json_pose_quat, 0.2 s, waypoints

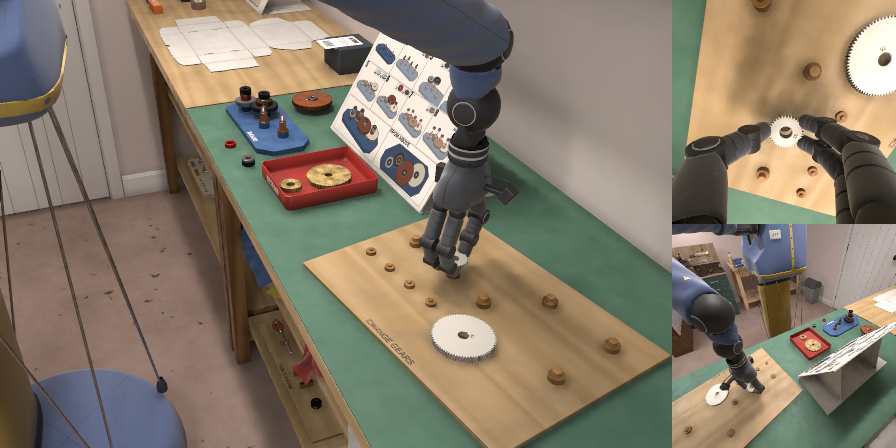R 761 -440 911, 0 0 -100, -84 -55 -1, 33, tips 0 -28 176, 15 28 178, -15 28 178. Base. Camera 317 -1288 1571, 23 81 -54, 96 -27 1
{"arm": {"position": [0.761, -0.440, 0.911], "rotation": [0.003, -0.880, 0.476, -0.001], "gripper": 0.033, "thumb": [0.000, -0.028, 0.176], "index": [0.015, 0.028, 0.178], "middle": [-0.015, 0.028, 0.178]}, "base": [0.000, 0.000, 0.000]}

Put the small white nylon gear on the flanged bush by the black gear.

{"arm": {"position": [0.761, -0.438, 0.933], "rotation": [0.002, -0.880, 0.476, 0.000], "gripper": 0.019, "thumb": [0.000, -0.015, 0.172], "index": [0.015, 0.018, 0.175], "middle": [-0.015, 0.018, 0.175]}}
